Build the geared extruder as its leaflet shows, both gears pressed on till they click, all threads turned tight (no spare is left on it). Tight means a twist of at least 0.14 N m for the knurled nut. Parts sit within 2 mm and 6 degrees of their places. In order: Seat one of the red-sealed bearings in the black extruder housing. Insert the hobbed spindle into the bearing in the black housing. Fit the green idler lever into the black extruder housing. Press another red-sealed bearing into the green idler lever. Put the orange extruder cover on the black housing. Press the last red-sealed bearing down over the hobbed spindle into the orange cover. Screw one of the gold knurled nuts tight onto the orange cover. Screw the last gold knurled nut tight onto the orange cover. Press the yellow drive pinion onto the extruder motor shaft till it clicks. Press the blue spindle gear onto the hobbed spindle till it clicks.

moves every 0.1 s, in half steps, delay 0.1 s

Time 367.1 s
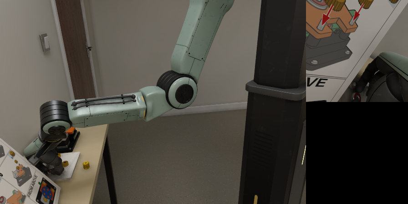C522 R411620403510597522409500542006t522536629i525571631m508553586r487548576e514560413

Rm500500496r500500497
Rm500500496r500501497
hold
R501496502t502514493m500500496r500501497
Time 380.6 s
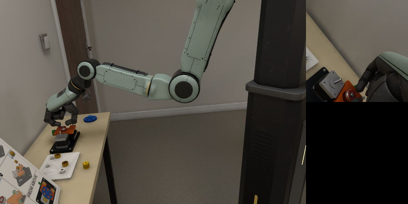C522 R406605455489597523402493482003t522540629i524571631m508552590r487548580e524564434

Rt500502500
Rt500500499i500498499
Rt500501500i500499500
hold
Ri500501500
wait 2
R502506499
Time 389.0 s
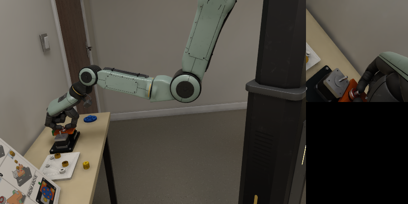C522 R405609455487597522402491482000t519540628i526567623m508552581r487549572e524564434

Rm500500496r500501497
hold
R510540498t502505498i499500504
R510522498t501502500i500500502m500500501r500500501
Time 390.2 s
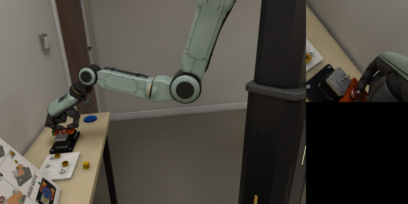C522 R406609455489597523402493482006t519536628i525570623m508552579r487550570e524564434

Ri500501501
hold
hold
R498494501t503500500i498507508m500500511r500499510
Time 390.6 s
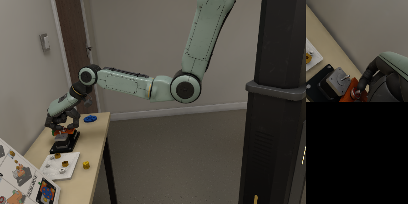C522 R406609455489597523402493482007t519536628i525571623m508552579r487550570e525564434

R500486500t503501500i498507507m500500510r500499509
R500484500t503504499i499503504m500501505r500500504
R500488500500498500500t501499500i500501501m500501502r500500502
R498490501500488500500i500500501
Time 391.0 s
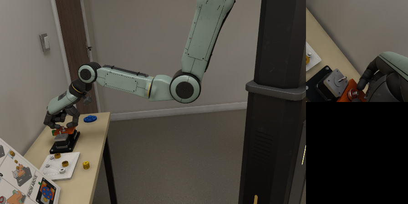C522 R406607454489597523402493481008t522538628i524577630m508553588r487549578e524564434

R497496499500478500500
R497498499500474500500
R497498499500476500500
R497498499500486500500
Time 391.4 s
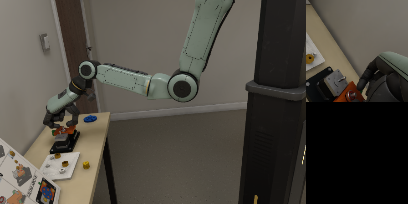C522 R405606454485597521407493464011t522536628i524577631m508553589r487549580e522564436

hold
hold
R501500502t500501500i500498500
Rt500505500i500495500
Ri500495500
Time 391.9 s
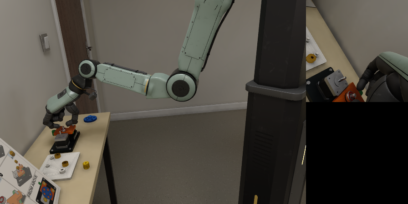C522 R405606454485597520408493462010t522536628i524577631m508553589r487549580e522563436

Ri501495500
Ri501496500
Rt500501500
Rt500502500i500499500
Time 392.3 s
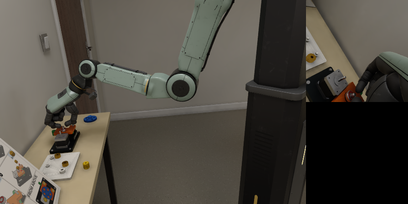C522 R405606454485597520408493462002t522540628i524571631m508553589r487549580e522563436

Rt500500499i500499499
Rt500502499i500497499m500500498r500500498
Rt500499500i499500500m499500500r500499500
Rt500502500i500499500r500500499
Rt500501501i500502501m500500501r500500501
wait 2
R502502499
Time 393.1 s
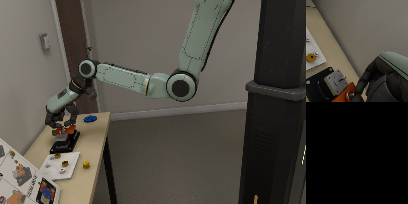C522 R405606454485597520408493462000t522543629i525569631m508553589r487548580e522563436

R503508501
R501510502
R500510500
R500510500
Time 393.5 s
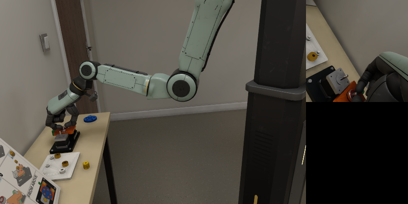C522 R405607454485597520408493462000t522543628i525570631m508553589r487548580e522564436

R500514500
R500518500
R502520499
R502520499t500499502i499500501
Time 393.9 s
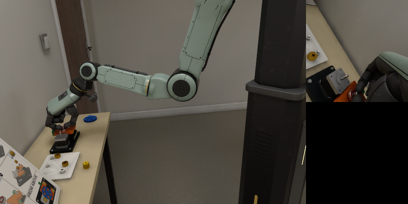C522 R405608454484597520408493462000t522544627i525569630m508553589r487548580e522563436

Rt501500501i500499500
Rt501502500i500497499m500500497r500500497
R503520501t501504499i501495498m500500496r500500496
Rm500500496
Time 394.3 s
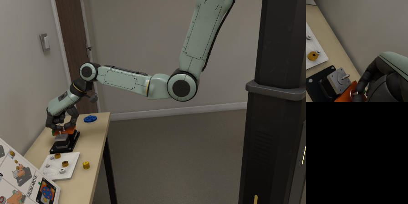C522 R405608454484597520408493462000t522545626i525568628m508553587r487548578e522564436

Ri500497500m500500496r500500497
R504520499m500500496r500500497
R502524499m500500496r500500497
R504530499m500500496r500501497
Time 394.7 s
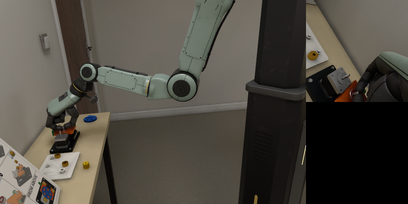C522 R405609454484597520408492462000t522546626i525567628m508553581r487548573e522564436

R504534499m500500496r500501497
R504538499
R504540500m500501497r500501497
hold
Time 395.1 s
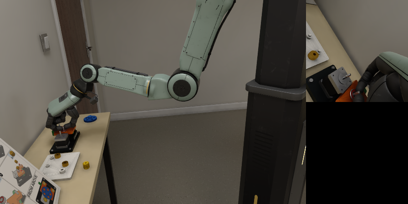C522 R405610454483597520408492462000t521546625i525567627m508553578r487549570e522563436

hold
R504518499t502502501r500501499
R504506499t501501501i500499501
R502504499t500500499i500500499r500500501
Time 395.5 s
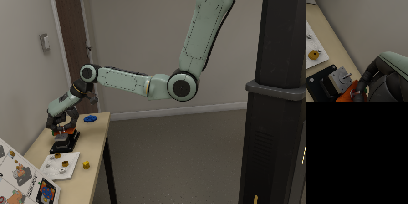C522 R405609454485597520408493462000t521545626i525567628m508554576r487551568e522564436

Rt500499499i500501499r500499501
hold
Rt500498500i500501500
R502502499t500497500i500502500
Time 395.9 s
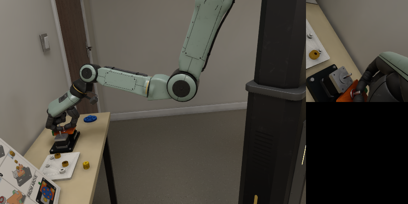C522 R405610454485597520408493462000t521544625i525569627m508554576r487550569e522564436

Rt500492502i499506501m500499502r500500502
Rt501490504i498509503m500499507r500499506
Rt501490504i498510504r500499507
Rt501495502i498509504m500500507r500499506
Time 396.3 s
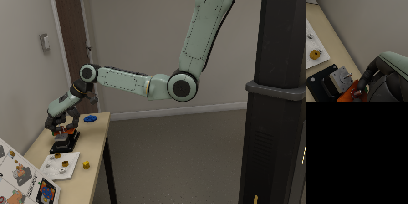C522 R405610454485597520408493462009t521536628i524575628m508553581r487549573e523564436

Rt501498501i499502502m500500507r500499505
Rt501498501i500501500m500500506
Rt501500500i500498499
R500482500502494499500
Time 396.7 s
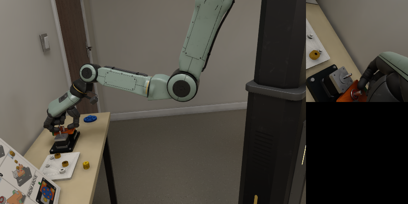C522 R405610454485597520408493462014t522534628i523580630m508553589r487548579e523564436

R501450497503488501500t501499501i500499500
R502454478498482507500
R509488450497474514500i500501500
R512518425497468514500
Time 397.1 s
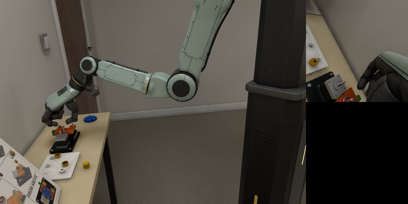C522 R406603448477596518414489449014t523533629i523580630m508553589r487548579e524564435

R512534408501468508500
R507538407507474497500
R506538414514482486500
R503534435513488484500
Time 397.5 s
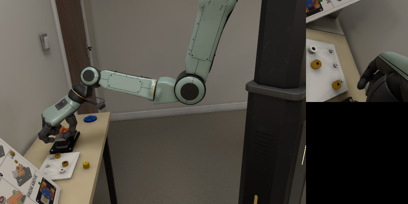C522 R408610429475595518426493433014t523533629i523580630m508553589r487548579e526565431

R501534459508492488500
R501524480
R500508496
R502500499500500500500
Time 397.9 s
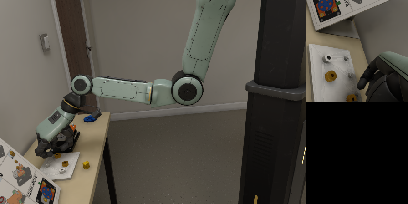C522 R408615423479595521428500430015t523533629i523580630m508553589r487548579e524564430

R500500500
hold
R500510500
R501522502
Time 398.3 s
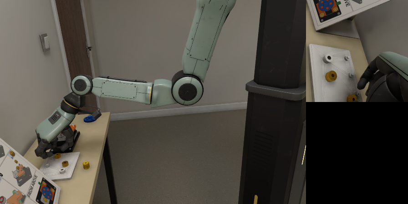C522 R408616423479595522428500430015t523533629i523580630m508553589r487548579e524564430

R501522502
hold
hold
R501498497
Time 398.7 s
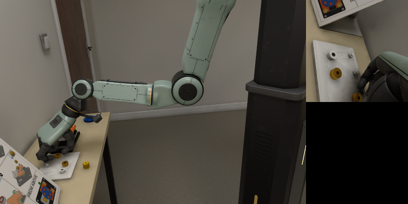C522 R409619423479595522428500430015t523533629i523580630m508553589r487548579e524564430

hold
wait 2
Rt499504500i500497501
Rt499505500i500496501
Rt500504500i501495500
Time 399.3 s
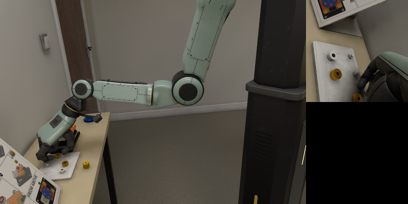C522 R409619423479595522428500430013t522534629i523580630m508553589r487548579e525565430

Ri501494500
Rt500501500i500495500
Rt500501500i500495500
Rt500502500i501495500
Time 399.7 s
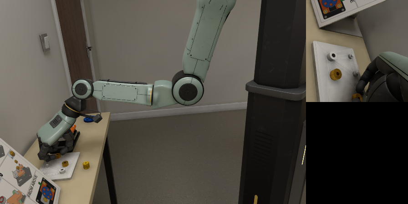C522 R409619423479595522428500430005t522538629i524572631m508553589r487548579e525565430

Rt500498499i500499499
R500500500t500501498i500498498m500500499
Rt501504497i501496497m500499496r500500497
Rt501506498i501495498r500500496
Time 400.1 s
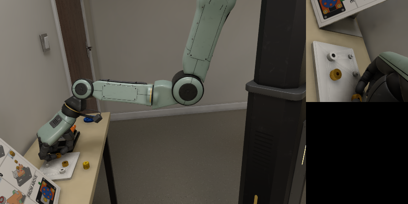C522 R409619423479595522428500430006t522537628i524570630m508553589r487548579e525565430

Rm500500496
Rt501507498i501494498m500500496r500500497
Rm500500496r500500497
Rm500500496r500500497
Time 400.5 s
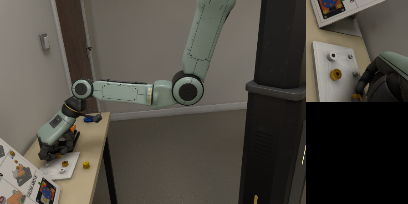C522 R409619423479595522428500430005t523538629i524570631m508552583r487548574e525565430

Rt500507497i501493497m500500496r500501497
Rm500500496r500501497
hold
R500484500m500501498r500501497
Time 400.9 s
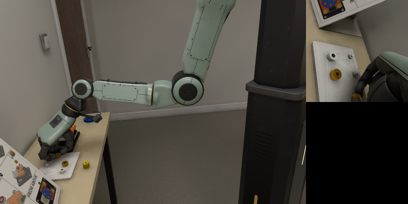C522 R409619423479595522428500430005t522538629i524570631m508552578r487549571e525565430

R500456500
R498430507
R496414519m500501499r499502499
R489426543
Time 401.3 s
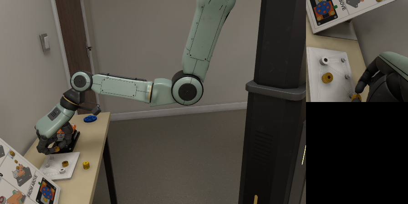C522 R409610423479595522428500430005t522538629i524570632m508553576r487550568e524564430

R479460574
R474488595499502498500
R473502602
R475506597500502500500
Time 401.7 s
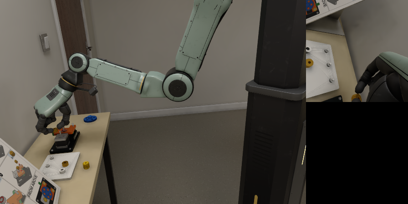C522 R404600441480596521428500431005t522538629i524570632m508554576r486552567e515561437

R476506588
R482510571500502500500
R489518545
R496518523
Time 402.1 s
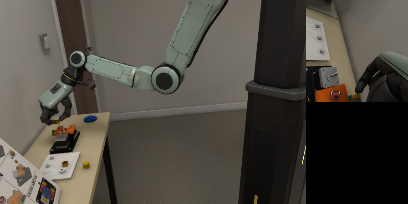C522 R399601458480596521427500431005t522538629i524570632m508554576r486552567e510558442

hold
R500500500
hold
hold
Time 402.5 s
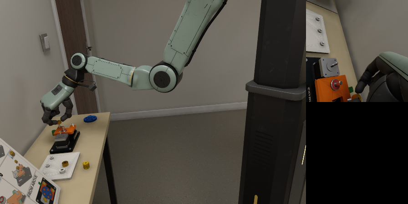C522 R398604461480596521427500432005t522538629i524570632m508554576r486552567e509557444

R499500498501500504500
R501502497503500507500
R503504497503500507500
R504506499
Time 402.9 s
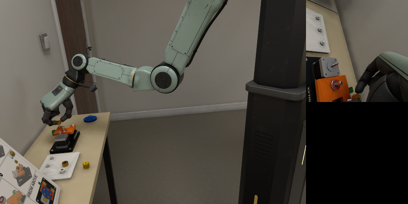C522 R398604460478595522427499432005t522538629i524570632m508554576r486552567e510558443

R502510499501500502500
R498512501
R498510501
R500508500
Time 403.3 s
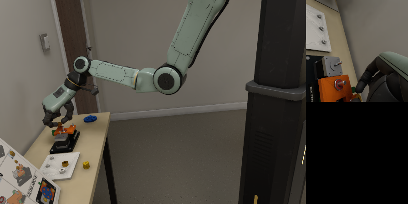C522 R399606460476594523427498432005t522538629i524570632m508554576r486552567e512559442

R500508500t502506498i501493496
R500506500
hold
hold
